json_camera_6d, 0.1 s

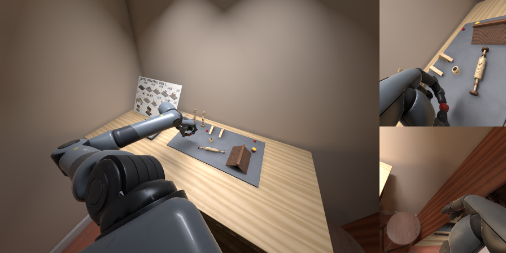R 563 251 104, 0 78 63, 87 -32 39, 96, tips 17 -13 122, 29 106 123, 6 107 125, -18 107 121. L -6 50 743, 0 77 63, -82 37 -45, 2, tips 17 -33 107, 25 -57 108, 6 -45 64, -13 -42 57. Base. Head 60 39. Camera 1400, 0 -78 -63
{"right": {"position": [0.563, 0.251, 0.104], "rotation": [-0.501, -0.546, 0.671, 0.865, -0.316, 0.389], "gripper": 0.096, "thumb": [0.017, -0.013, 0.122], "index": [0.029, 0.106, 0.123], "middle": [0.006, 0.107, 0.125], "ring": [-0.018, 0.107, 0.121]}, "left": {"position": [-0.006, 0.050, 0.743], "rotation": [0.577, 0.516, -0.633, -0.817, 0.366, -0.446], "gripper": 0.002, "thumb": [0.017, -0.033, 0.107], "index": [0.025, -0.057, 0.108], "middle": [0.006, -0.045, 0.064], "ring": [-0.013, -0.042, 0.057]}, "base": [0.000, 0.000, 0.000], "head": [1.046, 0.682]}

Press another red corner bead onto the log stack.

{"right": {"position": [0.563, 0.251, 0.104], "rotation": [-0.501, -0.546, 0.672, 0.865, -0.316, 0.389], "gripper": 0.096, "thumb": [0.017, -0.013, 0.122], "index": [0.029, 0.106, 0.124], "middle": [0.006, 0.107, 0.125], "ring": [-0.018, 0.107, 0.121]}, "left": {"position": [-0.062, 0.025, 0.770], "rotation": [0.612, 0.499, -0.613, -0.791, 0.388, -0.474], "gripper": 0.000, "thumb": [0.018, -0.037, 0.106], "index": [0.025, -0.053, 0.106], "middle": [0.006, -0.045, 0.064], "ring": [-0.013, -0.041, 0.057]}, "base": [0.000, 0.000, 0.000], "head": [1.045, 0.682]}
